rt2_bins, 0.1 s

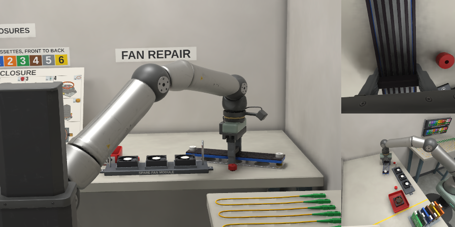R 525 -463 13, 0 0 -100, -92 38 0, 58. Camera -1164 -250 501, 98 -1 -20, -2 -100 -2

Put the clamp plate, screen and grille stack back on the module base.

0 128 128 134 128 128 128 144
